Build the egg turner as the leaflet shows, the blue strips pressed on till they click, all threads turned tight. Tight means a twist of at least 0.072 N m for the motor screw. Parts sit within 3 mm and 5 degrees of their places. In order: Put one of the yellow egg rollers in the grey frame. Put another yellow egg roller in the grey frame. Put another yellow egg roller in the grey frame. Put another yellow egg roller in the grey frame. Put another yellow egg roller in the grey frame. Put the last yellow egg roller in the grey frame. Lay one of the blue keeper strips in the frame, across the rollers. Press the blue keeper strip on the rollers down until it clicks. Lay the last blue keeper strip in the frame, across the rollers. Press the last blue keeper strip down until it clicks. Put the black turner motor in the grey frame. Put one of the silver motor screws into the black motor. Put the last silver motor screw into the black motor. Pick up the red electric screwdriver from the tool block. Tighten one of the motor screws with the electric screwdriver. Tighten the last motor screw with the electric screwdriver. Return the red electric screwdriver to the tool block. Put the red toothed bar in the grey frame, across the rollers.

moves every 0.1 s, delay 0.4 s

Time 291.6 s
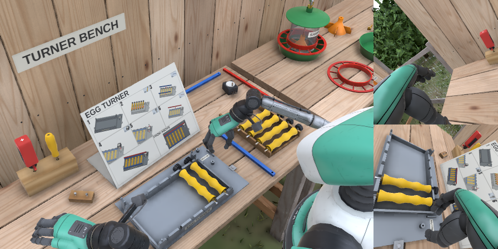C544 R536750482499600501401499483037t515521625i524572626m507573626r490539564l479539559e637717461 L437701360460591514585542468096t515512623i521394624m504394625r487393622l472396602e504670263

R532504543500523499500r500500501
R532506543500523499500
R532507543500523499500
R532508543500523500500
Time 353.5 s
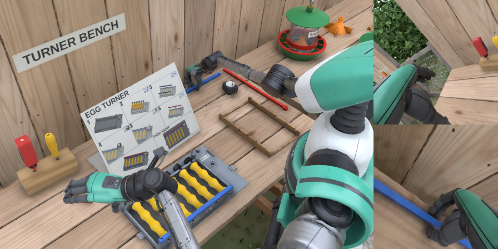C544 R514776597500600500434500575028t515525624i523568625m506568626r490540566l478539560e585708518 L448701387458591508589542482096t515512623i521394624m504394625r487393622l472396602e529670302

R500503500i501501500
R500504500
Ri501501501m501501500
hold
Rt501502500m501501499
Ri500501500
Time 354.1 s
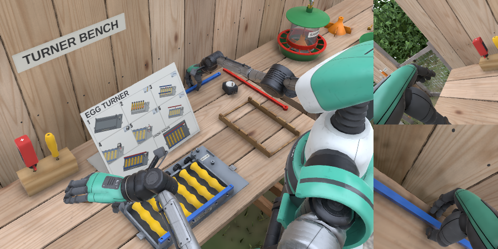C544 R514776597500600500434500575029t515525624i524568625m506568625r490540566l478539560e584707518 L448701387458591508589542482096t515512623i521394624m504394625r487393622l472396602e529670302

Rt501504500i500497500m499497500
R501502500t500506500i500494500m499496501
R501501500
R501501500t500505500i500494500m500495500
Rt500504500i499493500m500494500
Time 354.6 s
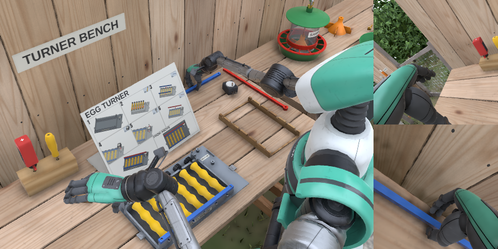C544 R514776597500600500434499575028t515525624i524567626m507569625r490540566l478539560e584707518 L448701387458591508589542482096t515512623i521394624m504394625r487393622l472396602e529670302

Rt500505500i499493500m500494500
Rt500505500i500492499m500495500
Rt500500499i500498499m500494500
Rt500505499i499495499m500498499
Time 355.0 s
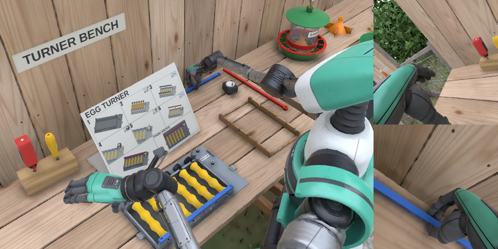C544 R514775597500600500434500575018t515530625i524563626m506564626r490540566l478539560e585708518 L448701387458591508589542482096t515512623i521394624m504394625r487393622l472396602e529670302

Rt501514495i498492497m500496497r500501498l501500498
R501498500t502522493i498489496m500494496r500500497
R501483500t503523492i498488496m499491496r500500497l501500497
R499464499r500500497
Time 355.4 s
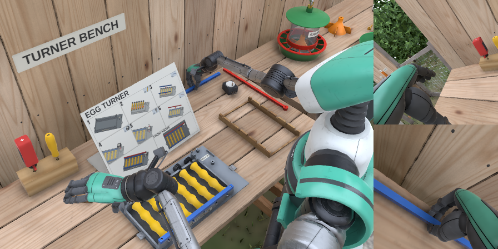C544 R514775597500600500434500575011t515532625i525558626m506558626r490540566l478539560e585708518 L448701387458591508589542482096t515512623i521394624m504394625r487393622l472396602e529670302

R496455494t503521492m499490495r500500497l501500498
R491454489i497488495r500500497l500500498
R485456481
R480457476t504521492r500501497l500500498
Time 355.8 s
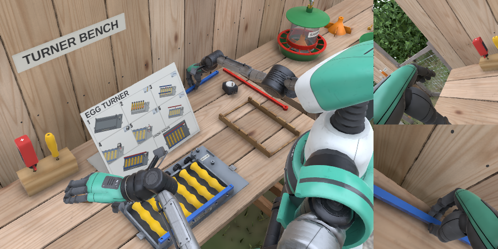C544 R514771597500600500434500575009t514534624i525557626m506559626r490540563l479539557e589709519 L448701387459591508589542482096t515512623i521394624m504394625r487393622l472396602e529670302

R478458474500500500500
R477458473i497489496r500501498l500501498e492492501
R478458473
R479458474
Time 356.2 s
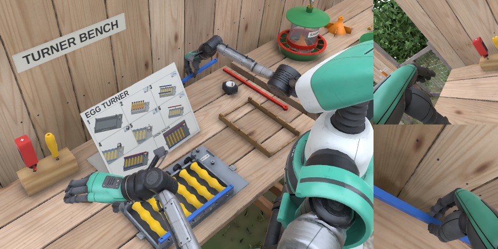C544 R509751591500600501434500575009t514534624i525556626m506558625r490540560l479539555e591709520 L448701387458591508589542482096t515512623i521394624m504394625r487393622l472396602e530670302

R478458474r500501499l500501498
R478458473
R478459473
R478459473i497488495r499501499
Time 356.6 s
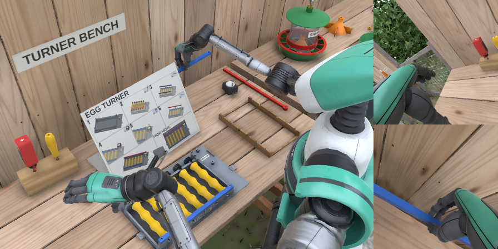C544 R501735581500600501434499575009t515534624i524557626m506558625r490541558l478540553e588707520 L448701387458591508589542482096t515512623i521394624m504394625r487393622l472396602e529670302

R478460471
R479461469
R480464465
R480468462
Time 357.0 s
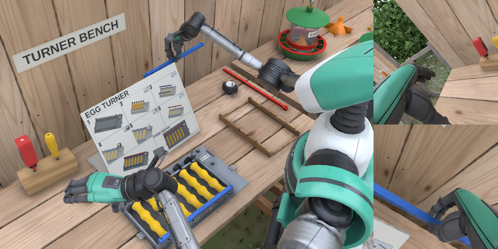C544 R491718569500600501434500575009t515534624i524557626m506558625r490542557l478541551e579701518 L448701387458591508589542482096t515512623i521394624m504394625r487393622l472396602e529670302

R481474458
R484480454
R487489450
R490498449500500501500
